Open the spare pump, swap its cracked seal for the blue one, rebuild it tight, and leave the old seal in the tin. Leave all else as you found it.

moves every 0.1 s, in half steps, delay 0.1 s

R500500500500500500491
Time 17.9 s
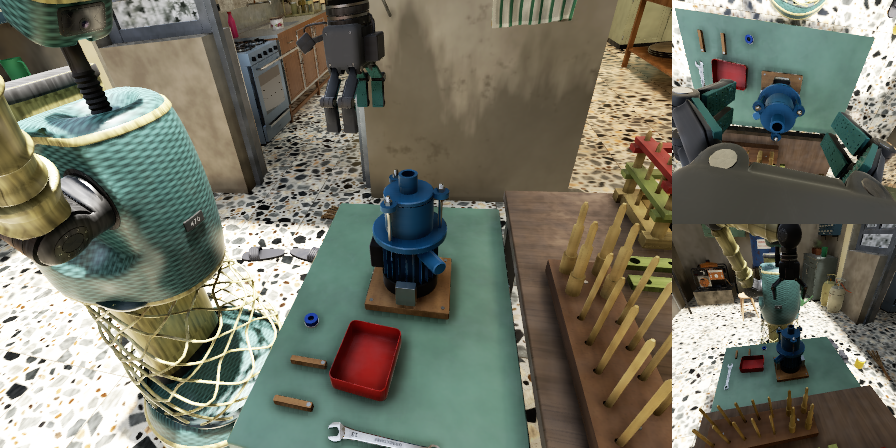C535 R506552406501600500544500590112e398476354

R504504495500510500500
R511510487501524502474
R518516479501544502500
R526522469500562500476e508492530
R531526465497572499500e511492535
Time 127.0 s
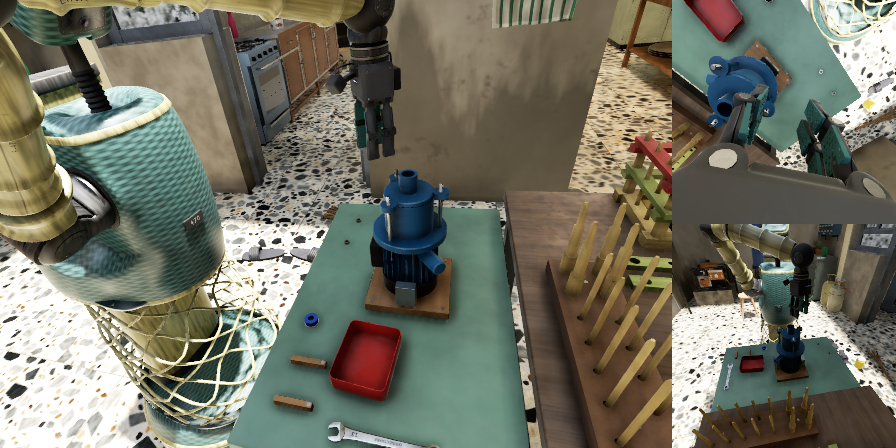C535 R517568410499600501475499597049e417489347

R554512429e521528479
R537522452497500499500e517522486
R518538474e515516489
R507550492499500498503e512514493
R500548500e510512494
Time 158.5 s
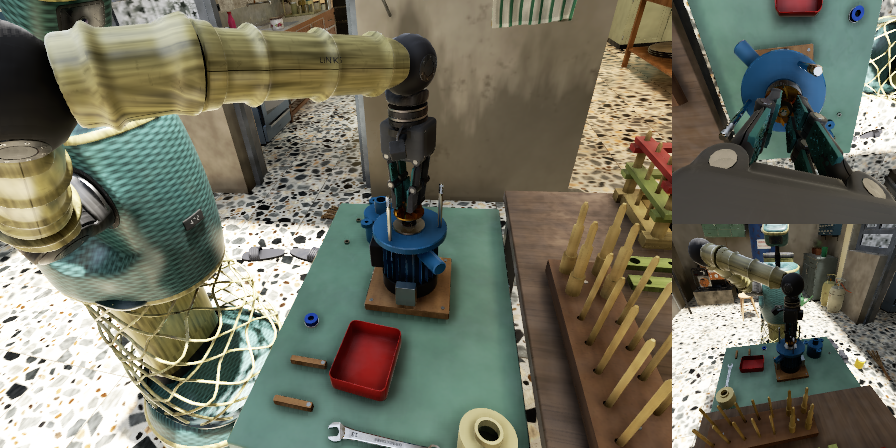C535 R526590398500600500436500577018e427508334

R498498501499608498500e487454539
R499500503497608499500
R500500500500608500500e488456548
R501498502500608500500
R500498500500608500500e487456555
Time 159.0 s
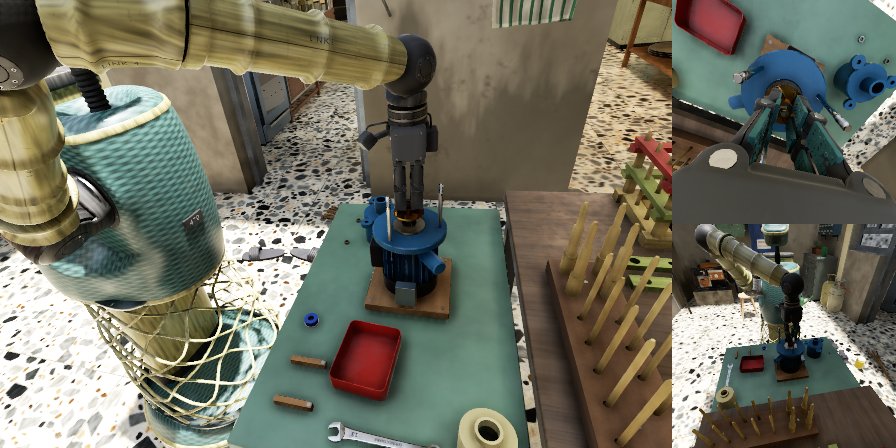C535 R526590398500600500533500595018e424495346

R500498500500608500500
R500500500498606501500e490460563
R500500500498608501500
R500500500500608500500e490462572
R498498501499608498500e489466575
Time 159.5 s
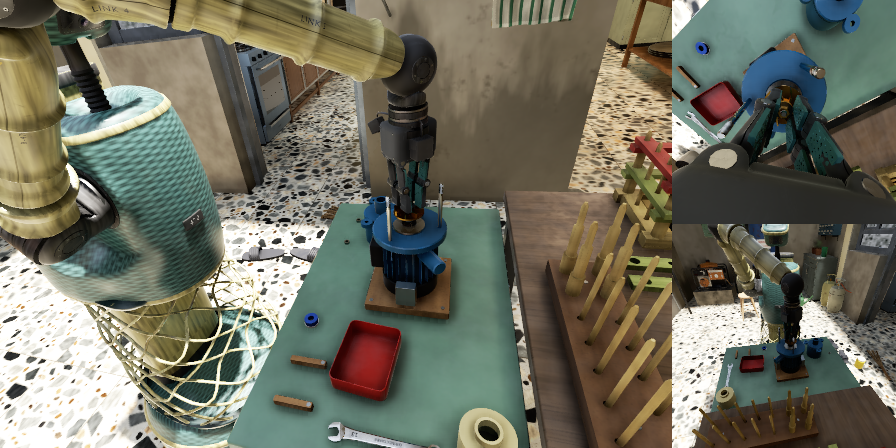C535 R526590398500600500598500522018e421484364

R498498501497604499482
R501498502498572501500
R501498502500534500500
R500500500502490499500e500502484
R500500500500454500500
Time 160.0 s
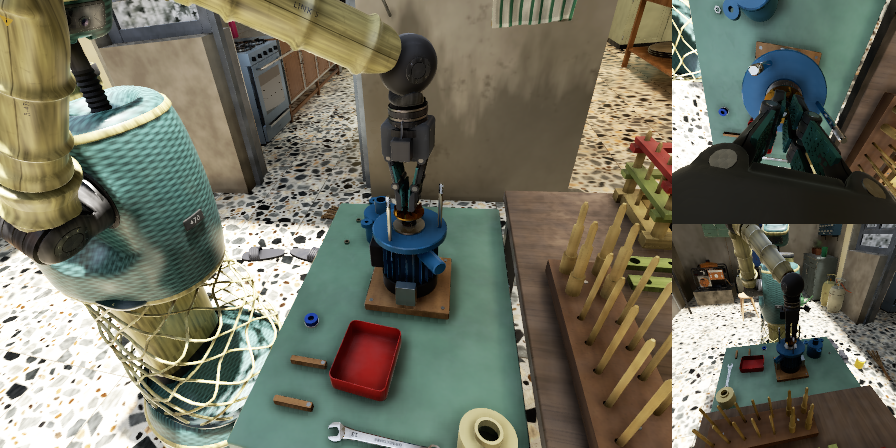C535 R526590398500600500591500459008e420480376

R500500500500422500500e506522437
R500500500500400500500
R500500500503392501500e510538416
R501500502503388501500
R501500502503388501500e512548420
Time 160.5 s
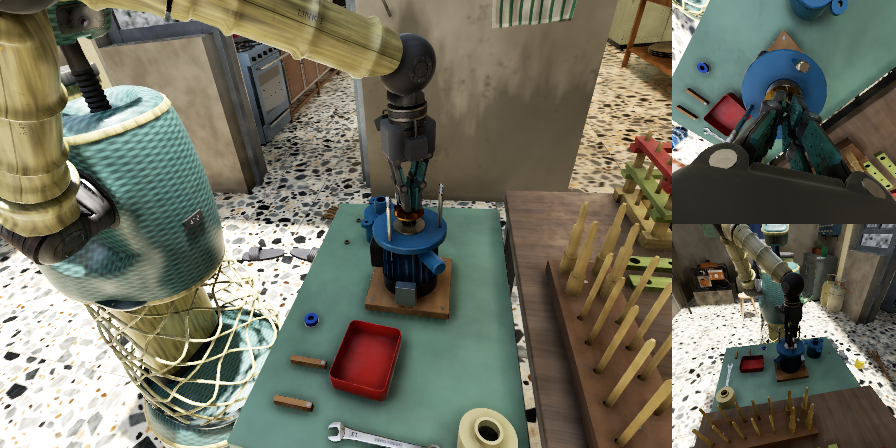C535 R526590398500600499592500539008e422487358

R499500503503388501500
R501500502503390501500e514552430
R499500503503390501500
R501500502503390501500e514552439
R499500503503388501500
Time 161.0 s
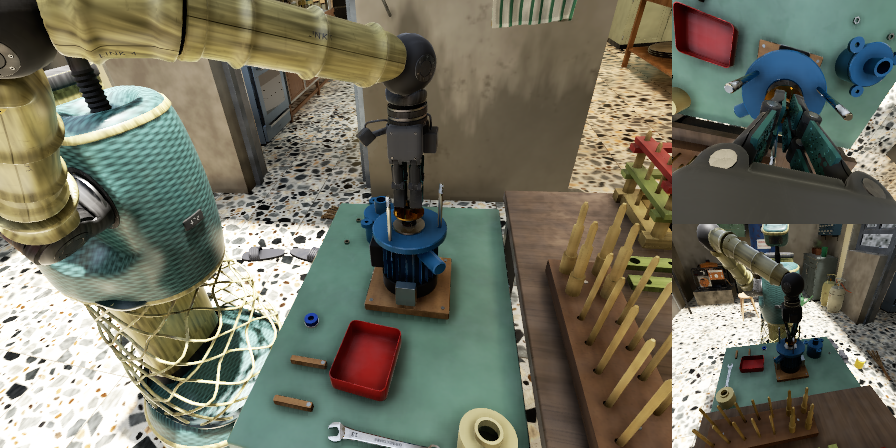C535 R525590398500600499512501599008e425500340

R501500502503388501500e514554451
R499500503503388501500
R499500503503390501500e514552460
R499500503502390499500
R499500503503390501500e514548467
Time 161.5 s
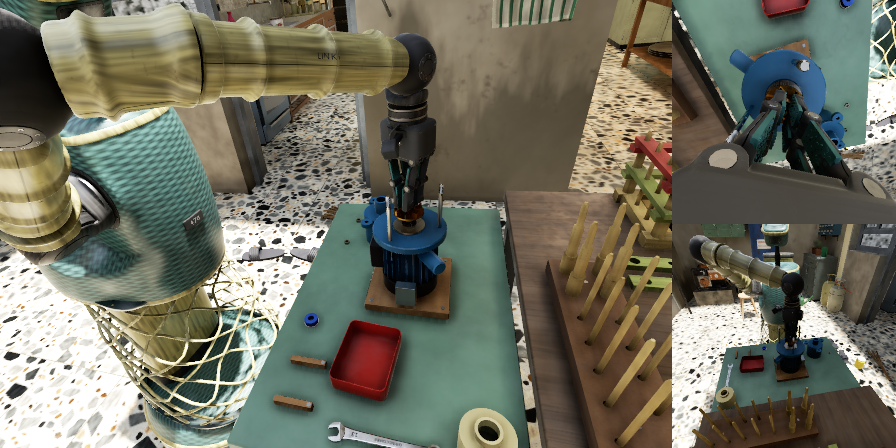C535 R525590398500600499420500560008e429513330

R499500503501390502500e515550469
R499500503501390502500
R499500503503394501500e511544475
R499500503503394501500
R499500503503394501500e512544480
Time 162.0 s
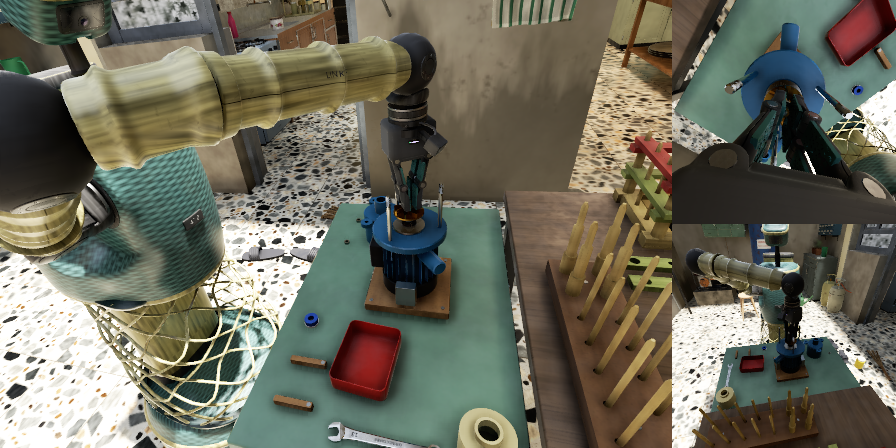C535 R525590398500600499407500463008e432524323

R499500503502396499500
R499500503503394501500e512540484
R499500503501394502500e512542484
R499500503501394502500
R499500503503420501500e507528492
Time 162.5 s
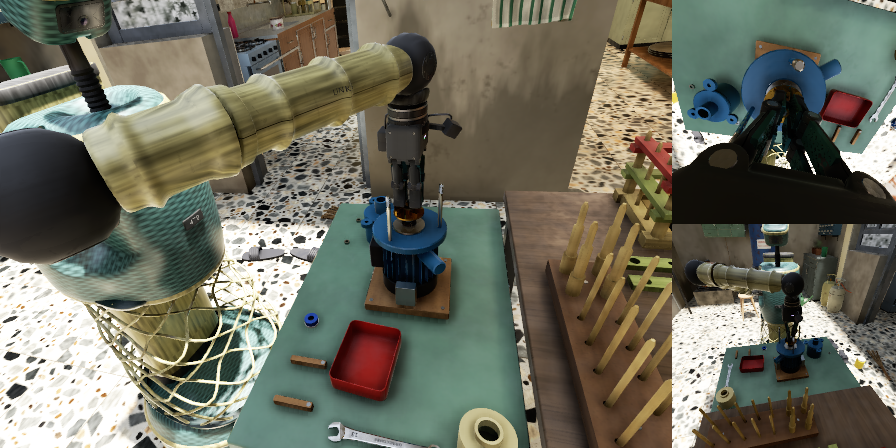C535 R525589398500600499480499402008e435534319

R499500503502460499500
hold
hold
R499500503500506500510
R499500503500516500500
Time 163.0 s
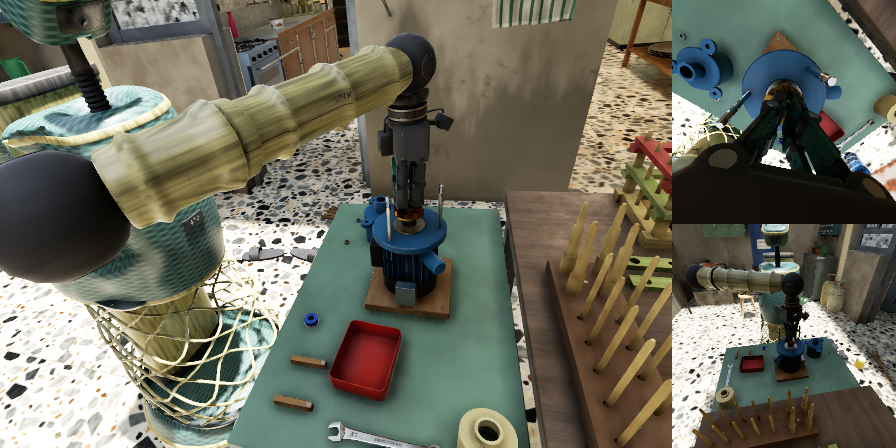C535 R525589398500600500507500400008e435536319

R501500502500534500500
R500500500500554500500e497488504
R500498500500576500500
R500498500500594500500e491472509
R498498501500604500500
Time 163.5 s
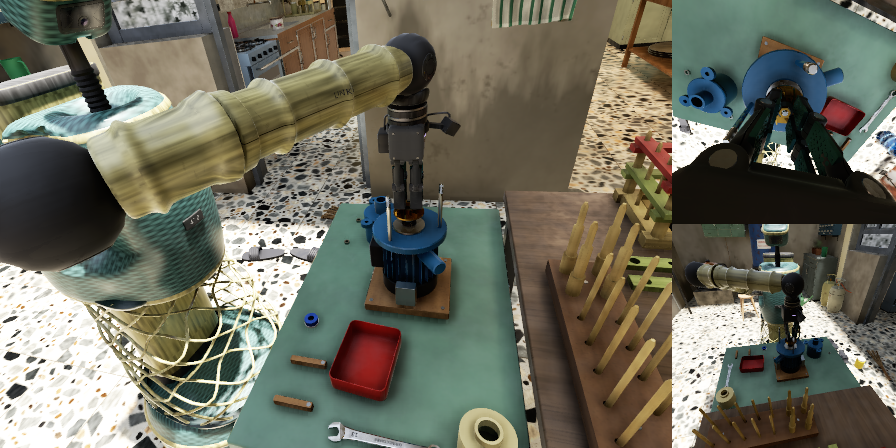C535 R526589398500600500459500409018e434531321

R500500500500606500500e489464513
R500500500500606500500
R500500500500608500500e489462518
R500498500500608500500e489464518
R500498500500608500500e489462522
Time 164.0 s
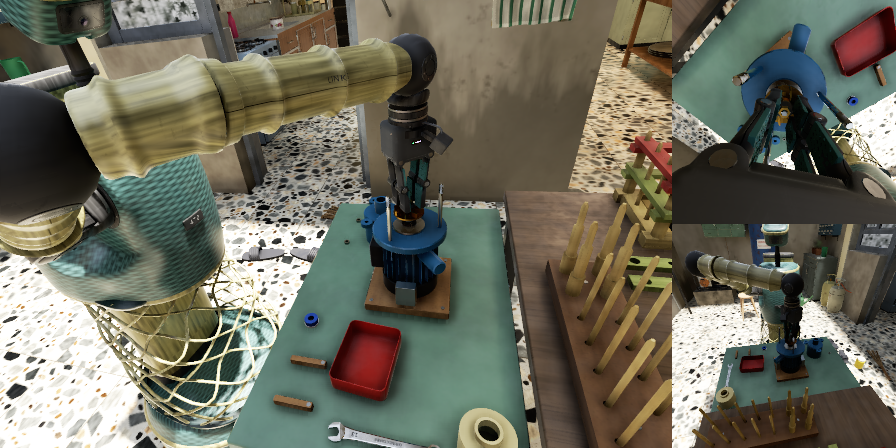C535 R525590398500600500401500485018e431521325

R500500500498610501500e489458525
R499500503498608501500
R500498500497608499500e487454530
R500498500499608498500
R500500500500608500500e487456535
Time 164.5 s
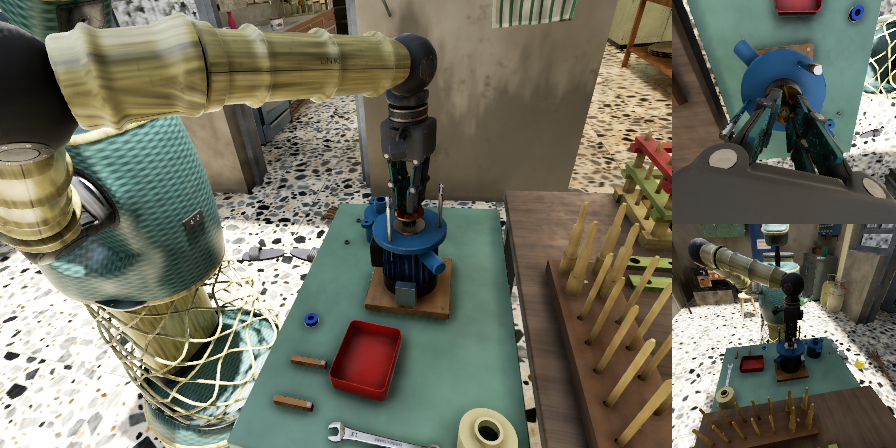C535 R526590398500600500437500577018e427508333

R500498500500606500500
R500498500500608500500e487454542
R498498501500608500500
R498500501498608501500e487456551
R501500502498608501500
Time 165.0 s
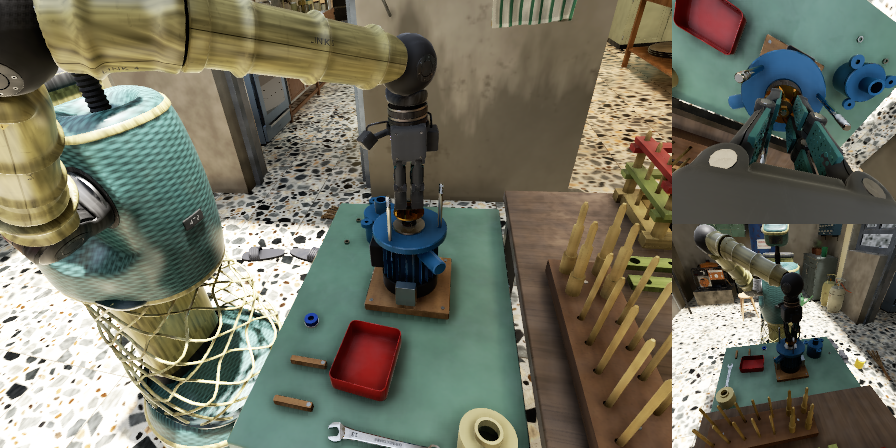C535 R525590398500600500532500595018e424496345

R501500502500608500500e489456559
R500498500499610498500e489456561
R500498500497608499500
R500498500498608501500e489462575
R500498500500608500500
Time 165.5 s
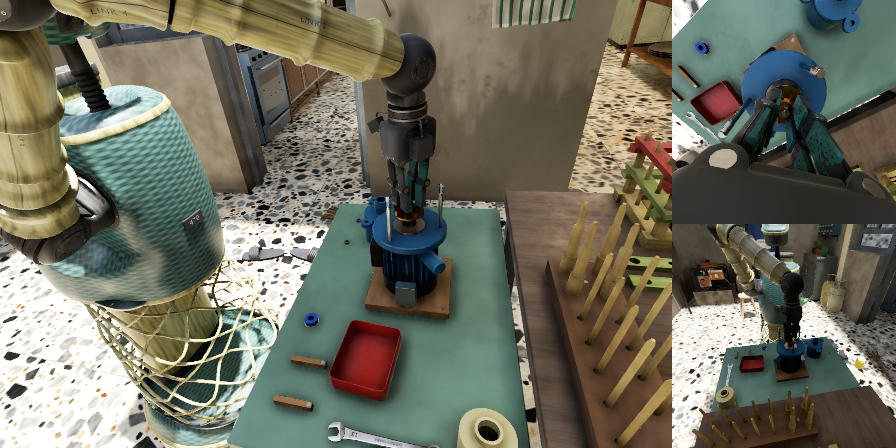C535 R526590398500600500597500522018e421485363

R499500498500606500482e492468576
R498498501500574500500
R501500502499532498500
R500500500500490500500
R500500500500456500500e504514461
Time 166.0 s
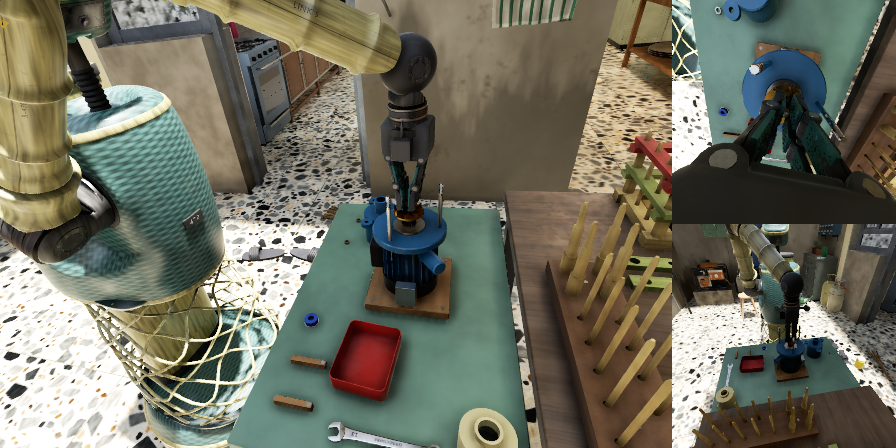C535 R525590398500600500592500460008e420480374

R500500500500422500500
R500500500500400500500e508534424
R501500502500390500500
R501500502503390501500e511544421
R501500502503390501500
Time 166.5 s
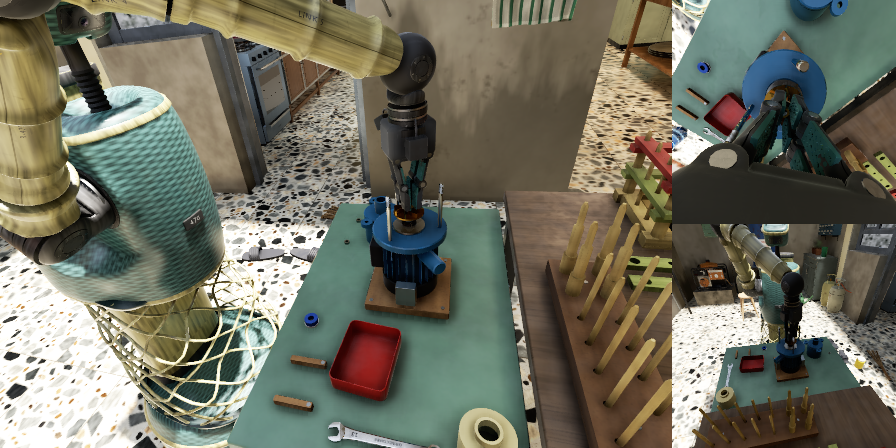C535 R525589398500600499592500540008e422489356

R501500502503390501500e513548429
R501500502503388501500
R501500502503388501500e515552437
R499500503502388499500
R499500503502388499500e514552447
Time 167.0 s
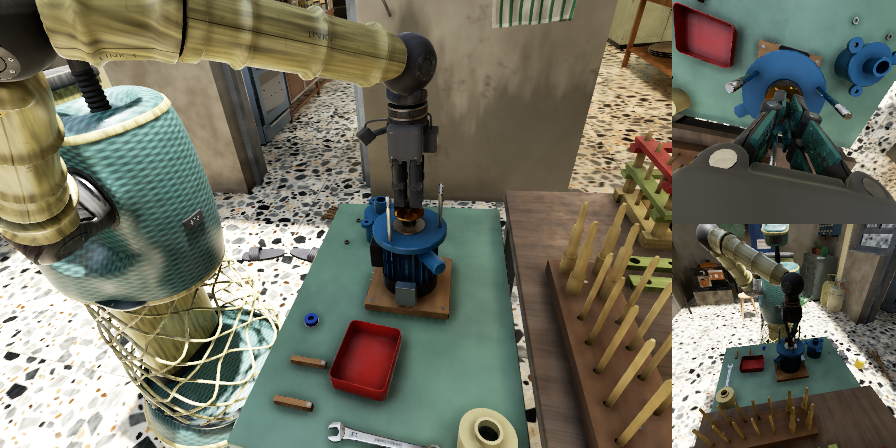C535 R526589398500600499512501599008e425501340

R501500502501390502500
R501500502501390502500e515554457
R499500503503390501500
R501500502503388501500e512550464
R499500503502390499500
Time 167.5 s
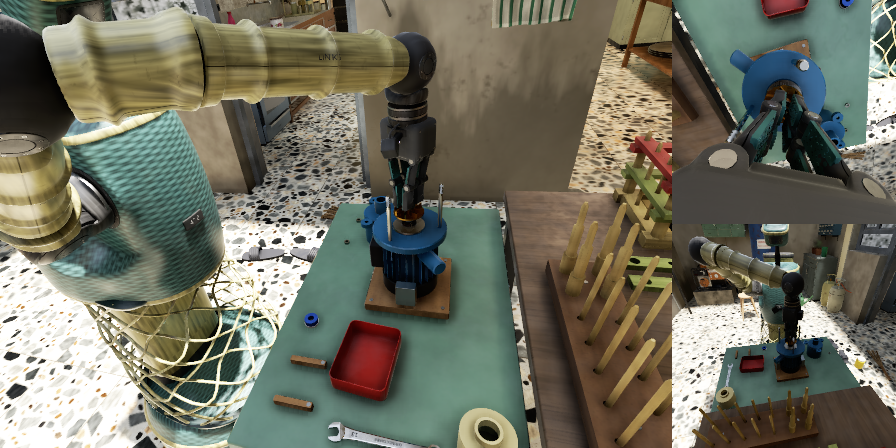C535 R525589398500600500420500560008e429514329

R499500503502390499500e513548470
R499500503501392502500
R501500502501394502500e512544477
R499500503502394499500
R501500502503394501500e510542481
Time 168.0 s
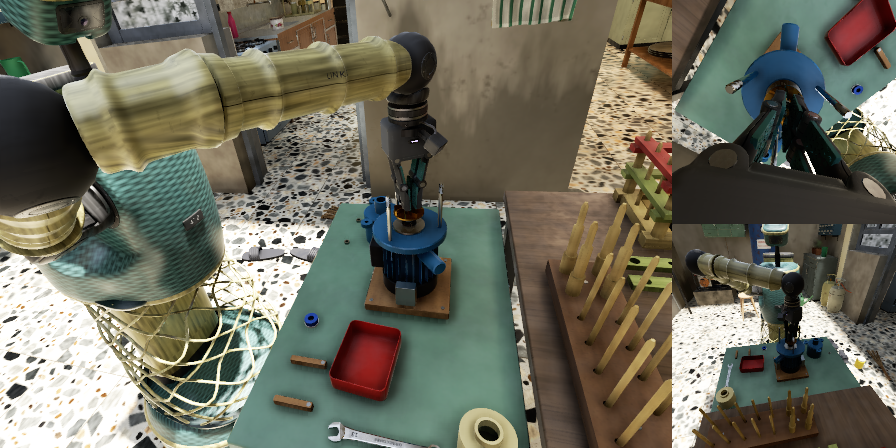C535 R525589398500600499407500463008e432525323

R499500503501394502500
R499500503501394502500e510540485
R499500503503396501500
R499500503503394501500e511538487
R499500503502418499500
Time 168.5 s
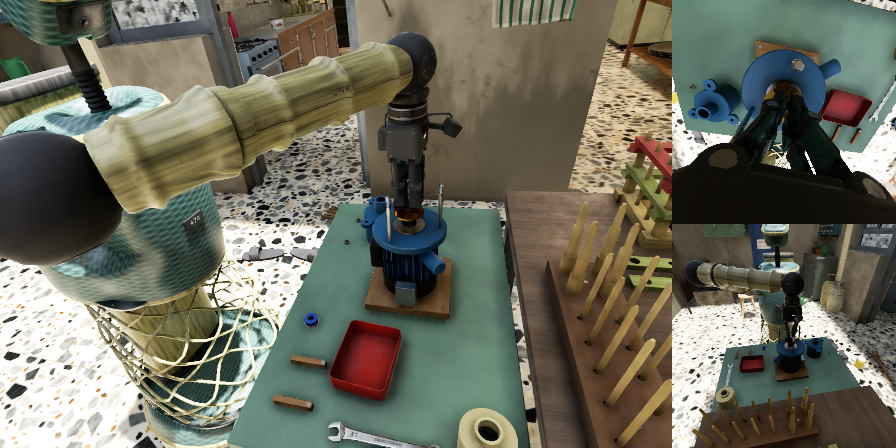C535 R525589398500600500480500402008e435535319

R499500503500458500500
hold
hold
R499500503500508500510
R499500503500516500500
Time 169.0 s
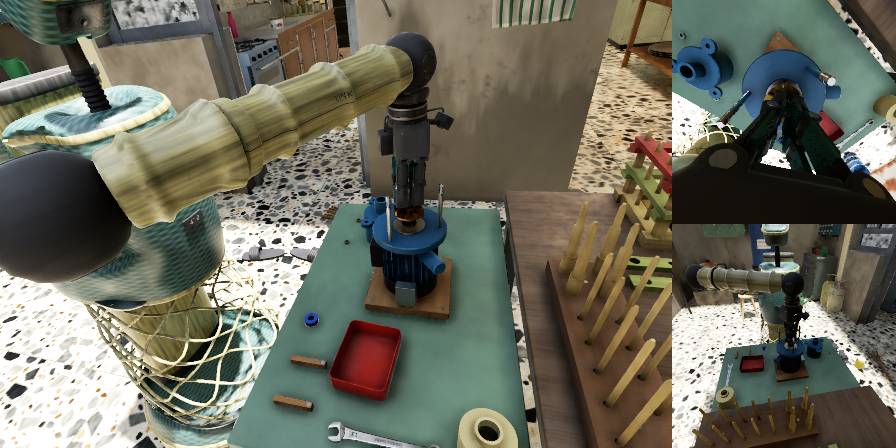C535 R525589398500600499508499400008e435536319

R501500502500534500500e498496501
R500500500500554500500
R499500498500576500500e492478507
R500498500500594500500
R500498500500604500500e491466512
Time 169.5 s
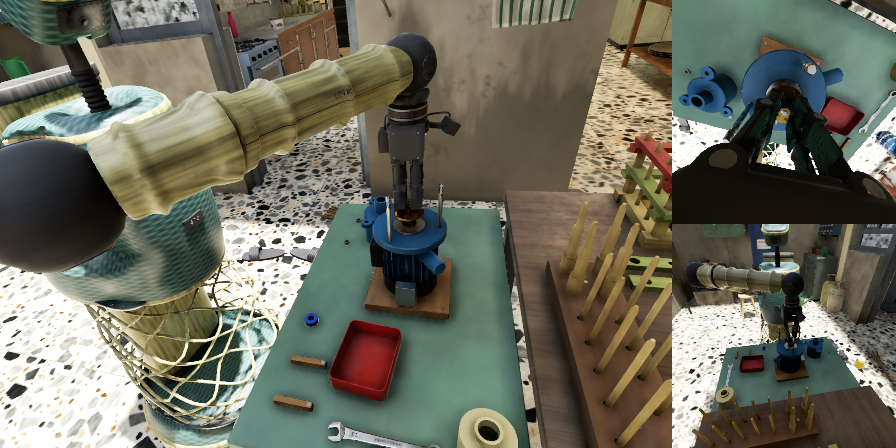C535 R525589398500600500459500409018e434531321

R500498500500606500500
R500500500500608500500e489464513
R498498501500608500500e490466515
R500500500498610501500
R500498500498610501500e488458523
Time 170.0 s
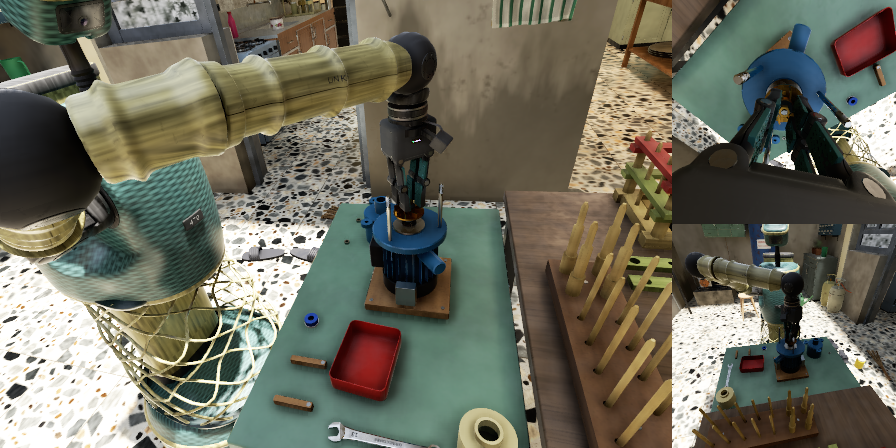C535 R525589398500600500401500486018e431521325

R499498503499608498500
R500500500499606498500e488460523
R500498500500606500500
R500498500500608500500e488456532
R501498502498608501500
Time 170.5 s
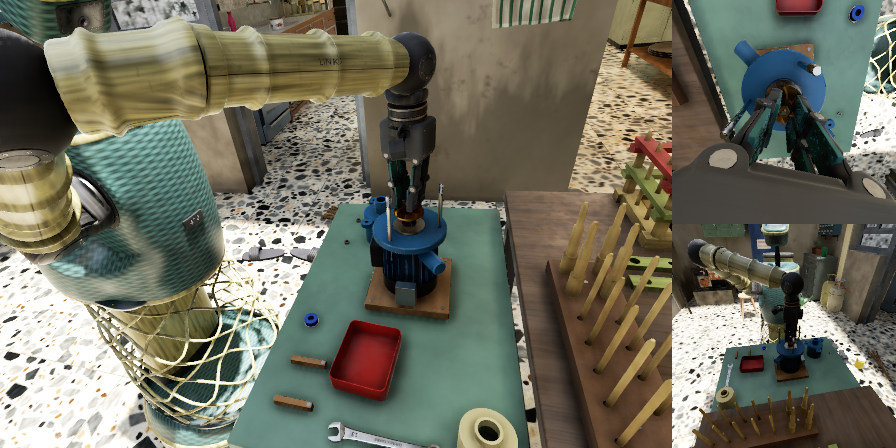C535 R526589398500600500436500577018e427509332

R500498500498608501500e489456538
R500498500500608500500
R498500501500606500500e485456543
R498498501499608498500e488456548
R501498502497608499500
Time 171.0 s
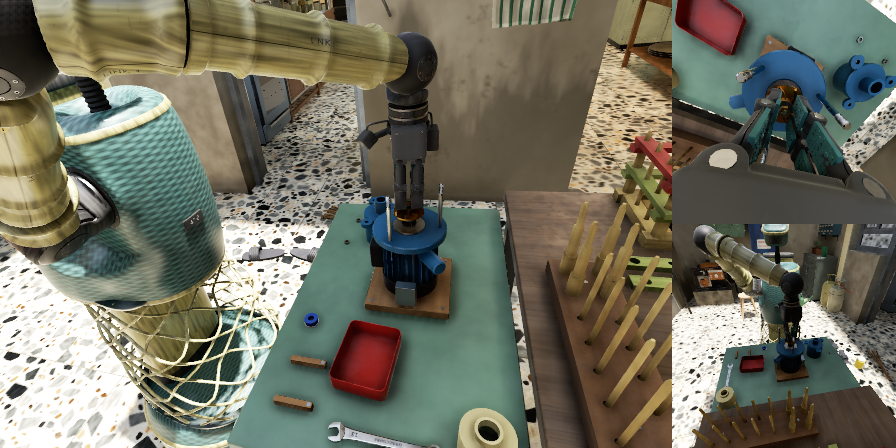C535 R525589398500600500532500595018e424497344

R500498500500608500500e489454559
R500500500500610500500
R500500500500608500500e489460566
R500498500498606501500
R500498500498608501500e491464574
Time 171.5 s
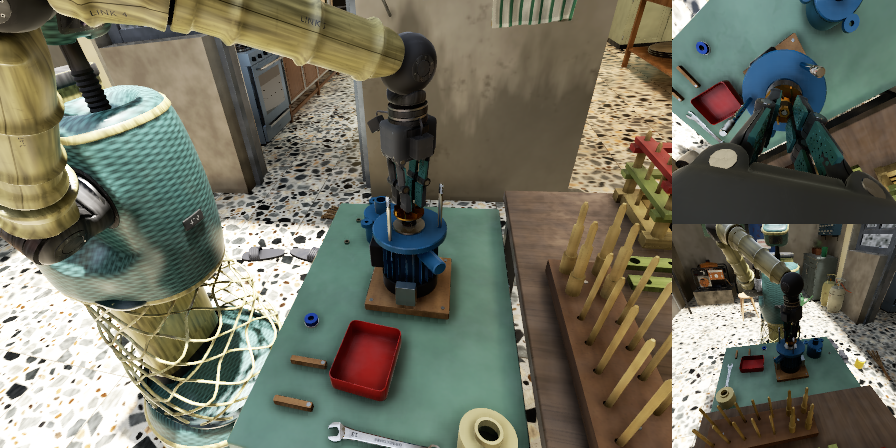C535 R526589399500600500598500522018e421485362

R501498502499604498482
R500498500499572498500
R498498501500534500500
R500500500500490500500e501506486
R500500500500456500500e504514459
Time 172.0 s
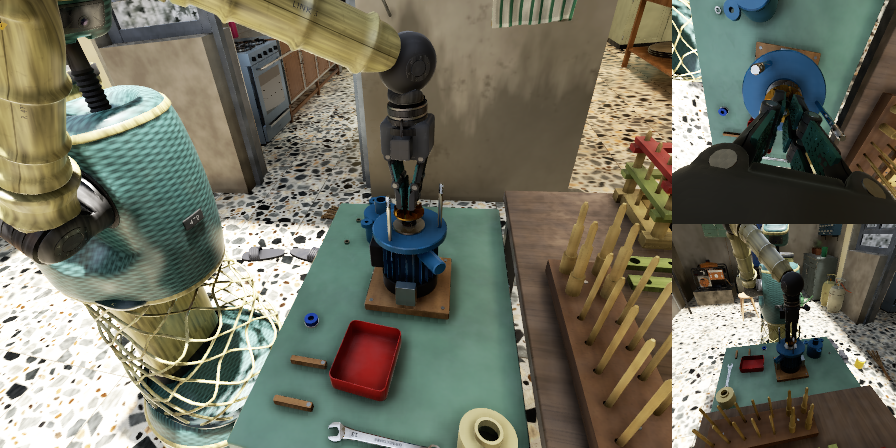C535 R526589398500600500592500460008e420481372

R500500500500424500500
R500500500500402500500e509532426
R500500500501392502500
R500500500503390501500e512544422
R500500500503390501500
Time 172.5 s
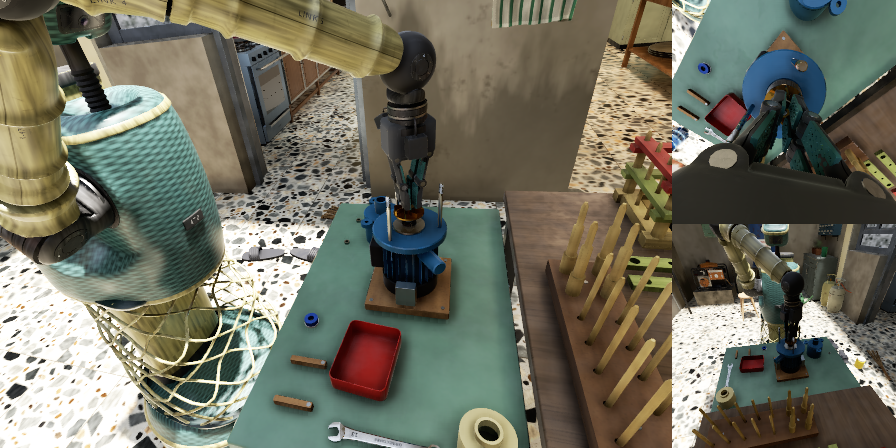C535 R526589398500600499592501539008e422489355

R500500500503390501500e514550430
R501500502503392501500
R501500502503390501500e514552439
R499500503502390499500
R500500500502392499500e513552449
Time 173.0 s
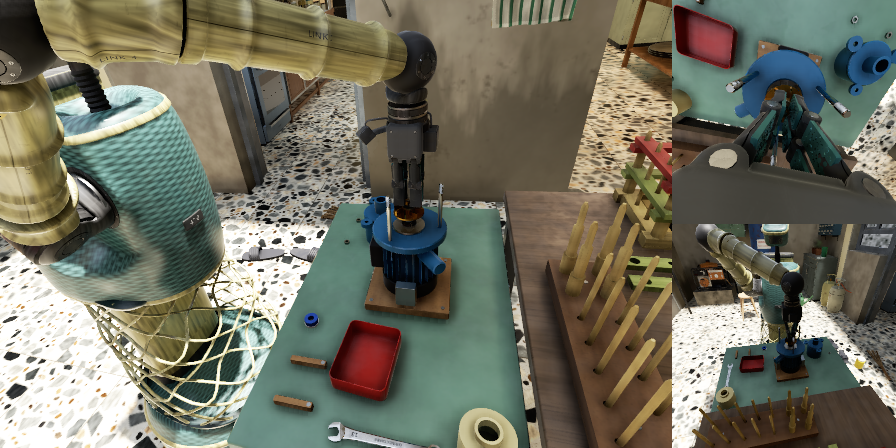C535 R525589398500600499514501599008e425501339

R500500500501390502500
R500500500501390502500e515552457
R501500502503392501500
R500500500503390501500e513548465
R498500501502390499500e513548470
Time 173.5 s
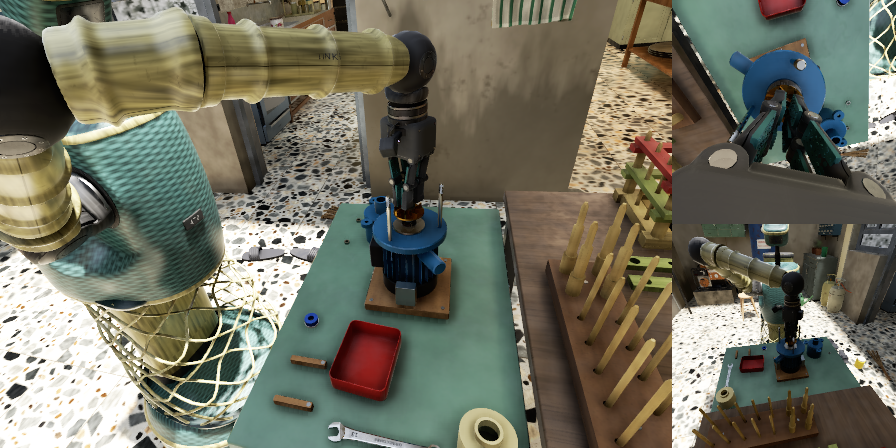C535 R526589398500600500422500563008e429514329

R498500501502390499500
R500500500500392500500e512544477
R501498502500392500500
R501498502503392501500e512542480
R500498500503394501500
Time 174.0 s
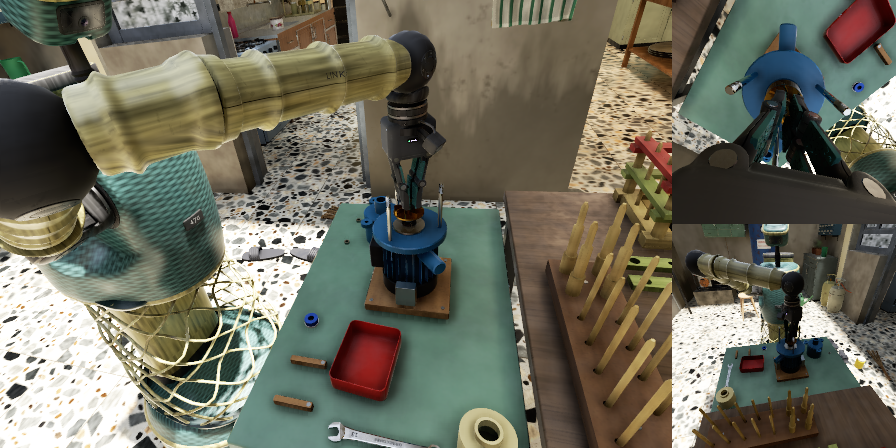C535 R525589398500600499406500466008e432526323

R500498500502396499500e511538482
R498498501500396500500
R500498500500396500500e512538489
R501500502500396500500
R499502503501396502500e511536491
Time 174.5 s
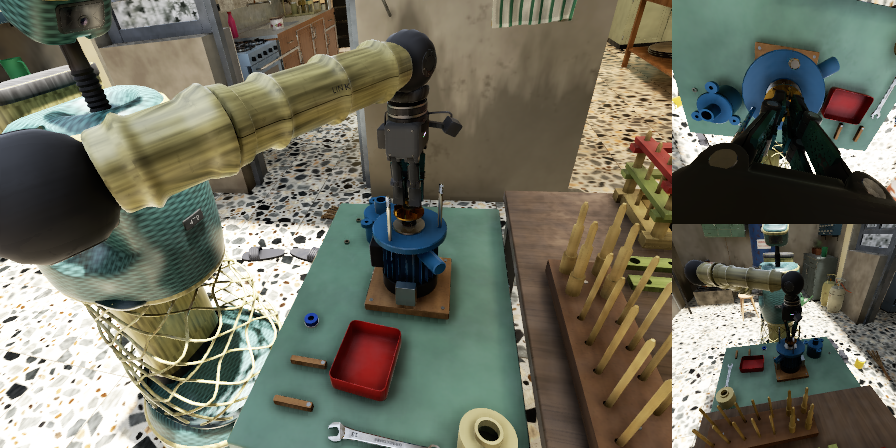C535 R525588398500600500476500403008e435535319

R499500503501396502500
R498502501500420500500e508526493
R500500500500460500500
R500500500
hold
